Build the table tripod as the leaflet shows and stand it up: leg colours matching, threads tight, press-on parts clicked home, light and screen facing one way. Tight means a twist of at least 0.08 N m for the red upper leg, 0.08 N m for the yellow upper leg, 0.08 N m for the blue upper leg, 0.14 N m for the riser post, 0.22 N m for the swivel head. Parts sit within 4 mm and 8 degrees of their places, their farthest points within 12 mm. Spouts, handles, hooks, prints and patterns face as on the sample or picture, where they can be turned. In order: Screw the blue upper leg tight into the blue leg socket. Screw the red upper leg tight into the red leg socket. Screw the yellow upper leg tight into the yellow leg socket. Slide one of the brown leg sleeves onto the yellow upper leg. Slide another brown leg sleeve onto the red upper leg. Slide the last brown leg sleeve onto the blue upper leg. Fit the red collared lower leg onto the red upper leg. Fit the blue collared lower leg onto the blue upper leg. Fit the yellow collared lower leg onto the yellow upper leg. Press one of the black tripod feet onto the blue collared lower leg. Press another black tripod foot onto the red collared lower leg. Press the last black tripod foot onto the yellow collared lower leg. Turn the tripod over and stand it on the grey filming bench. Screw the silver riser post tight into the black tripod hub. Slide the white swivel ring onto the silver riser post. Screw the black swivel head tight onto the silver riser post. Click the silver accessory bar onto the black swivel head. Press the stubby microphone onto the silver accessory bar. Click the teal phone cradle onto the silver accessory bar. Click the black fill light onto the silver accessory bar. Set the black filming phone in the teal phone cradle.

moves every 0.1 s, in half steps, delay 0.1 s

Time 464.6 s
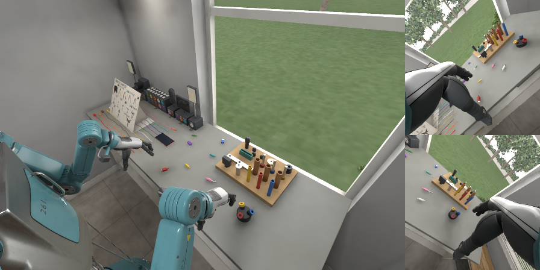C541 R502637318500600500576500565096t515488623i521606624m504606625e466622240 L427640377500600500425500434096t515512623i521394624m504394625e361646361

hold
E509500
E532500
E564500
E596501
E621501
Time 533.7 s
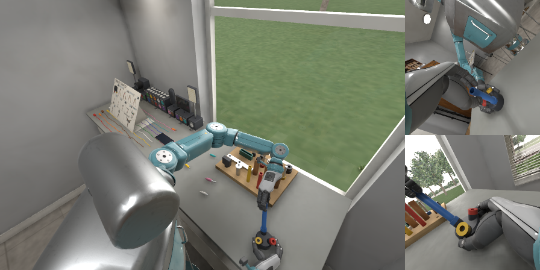C541 R551711325505536593600500495060t515508624i524584625m506582625e501673218 L552681347497589454556539573027t515474624i524432625m507432626e504639412

L499500502502402549500
L500500500504402551500
L498500499503412545500e444458531
L498500499503432534500
L498498499501448527500
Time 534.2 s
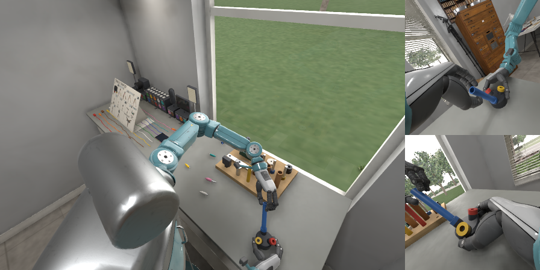C541 R551711325505536593600500495060t515508624i524584625m506582625e501673218 L552681347496589454451538578027t515474624i524432625m507432626e485632424

L498500499500454524500
L498498499500454524500
L498498499500454524500
L498500499500456524500
L501500498500456524500
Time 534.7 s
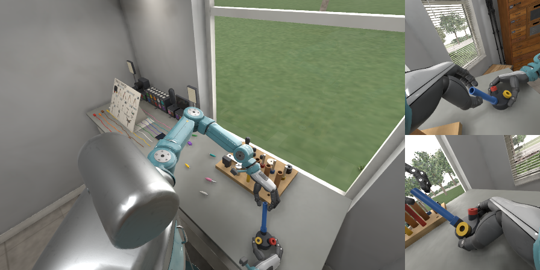C541 R551711325505536593600500495060t515508624i524584625m506582625e501673218 L552681347496588454414521547027t515474624i524432625m507432626e480628427

L501500498502454525500t500498500i500502500m500502500
L503500500504444530500t500495500i500505500m500506500
L502500501503432537500t500495500
L502498501503428537500t500495500i500505500m500505500
L503498500502436531500t500496500i500504500e544500483
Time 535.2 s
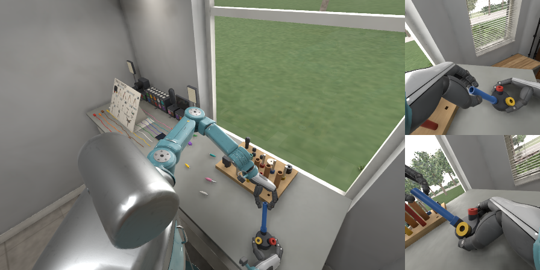C541 R551711325505536593600500495060t515508624i524584625m506582625e501673218 L552681347495588453400495501019t515471624i524436625m507437626e483628426

L503498500500452524500t501494498i500503499m499504498
L500500500501474514500t502486495i499506497m499508496
Lt501491496i499504498m500506497
Lt501490497i499505499m500506498
Rt501522498 Lt501485495i499507498m500508497
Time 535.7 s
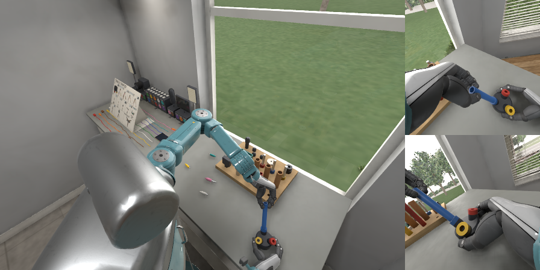C541 R551711325505536593600500495060t516508624i524584625m506582625e500673218 L552681347497588453409478465010t515465623i524440624m506440625e491628422

L500500500500506497500t502481493i498509497m499510496
L500500500498524487500t502482494
L499500502498544477500t501483494
L499500502498560469500t500484494
L497500500496570465500t500485495m500509497
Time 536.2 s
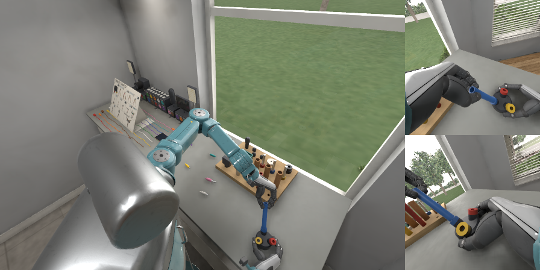C541 R551711325505536593600500495060t515508624i524584625m506582625e501673218 L552681347496588453403486482009t516465623i523441625m506441625e487628424

L499500502496566465500
L500500500496554470500t499486495i499507498m500508497
L500500500498546475500t499488496i500506498m500506497
L500502500498544475500t498490497i500505499
L500502500500544476500t498493498i499504499m500504498
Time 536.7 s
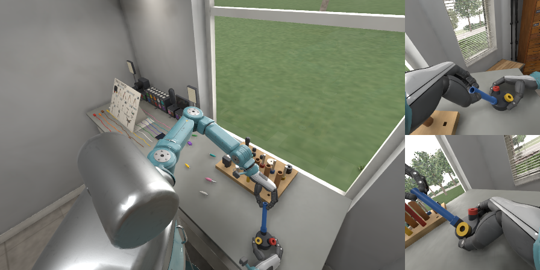C541 R551711325505536593600500495060t515508624i524584625m506582625e500673218 L552681347496588453408514536009t516465624i523441625m506441625e480627427

L500500500500546476500i499503499
L500500500498548475500t498494498i499502499m501503499
L500500500498548475500t498495498
L500500500498554472500m500502499e523532488
L498500499497572463500t498494498m500503499
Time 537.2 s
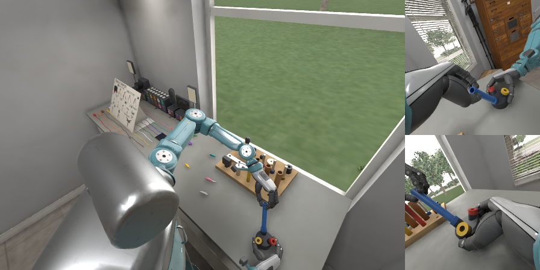C541 R551711325505536593600500495060t515508624i524584625m506582625e501673218 L552681347496588454436533569011t515466624i523440625m506441625e483630426

L498500499495588454500t499491498i499505499m500504499
L501500498495596448500t500488496i499507498m500504498
L500502500496596446500t501488496i499508497
L498502499498596448500t501489497i499508498m500502500
L498502499499598449500t499492498i499507498m500500501e578506438
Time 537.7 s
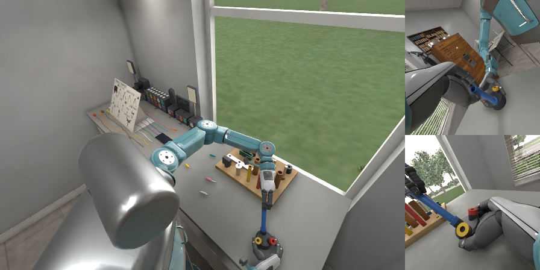C541 R551711325505536593600500495060t514508624i524584625m506583625e501673218 L552681347497588453519547586008t515465623i524438625m506444624e497641416

L500502500500598448500t500493498i499509497
L500502500499594449500t500495499i499505499e560484446
L499502502500576460500t501499500i500501500m500500499
L500500503501554472500t502501500i500497501
L500502503500528484500t501502500i500497500m500499499
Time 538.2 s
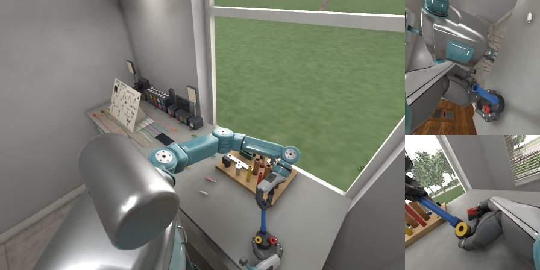C541 R551711325505536593600500495060t515508624i525584625m507583625e501673218 L552681347497588452591523536007t513464624i524439625m506445624e514641402

Lt501502500i500497500m500498500
L500500500t501502500i500497500m500497501
Lt502506500i500494500m500490501
Lt502508500i500496500m500487501
Lm500487501
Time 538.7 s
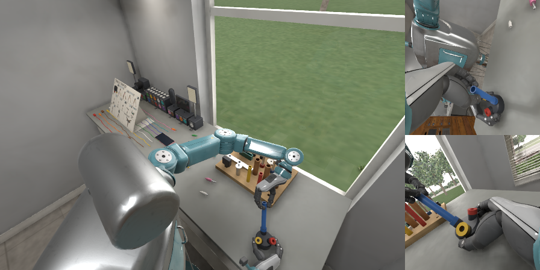C541 R551711325505536593600500495060t515508624i524584625m506582625e501673218 L552681347497588453596516524017t514469624i524434626m506440624e515640400

Lt500501501i500501500m500497501
Rt503523498 Lt500505501i500496500m500496501
Lt500508500i500492499m500494500
Li500492500
Lt500505500
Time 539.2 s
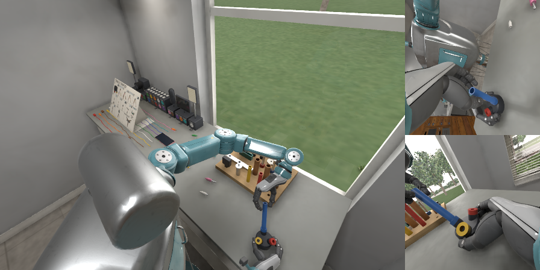C541 R551711325505536593600500495060t515508624i524584625m506582625e501673218 L552681347497588453596516524035t515478625i524428625m506428625e515640400

hold
hold
L500494503
L501484508501502498500
L500478513500510494500
L501474514500524487500
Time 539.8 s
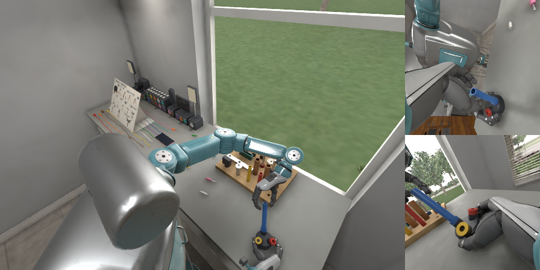C541 R551711325505536593600500495060t516508624i524584625m506582625e501673218 L552679348497588453596516524044t515483624i524424626m506424625e515639401

L501478511503542479500e512472492
L500484506508556470500e516456490
L500490500523560464500e516448487
L504496495540556460500e518436482
L508502494555542458500e519422474
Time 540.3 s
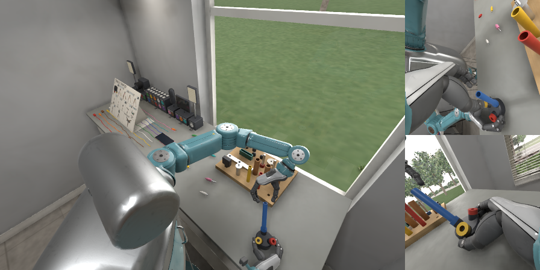C541 R551711325505536593600500495060t516508624i524584625m506582625e501673218 L553675351498591458599497490044t515483625i524424626m506424625e519631399

L510504495569524457500e523416461
Rt501523497i499488499m500490499 L511502499575512453500e527412441
L516502506574506448500e526412424
L521498513572504444500e523438422
L524492518571502439500e524474420
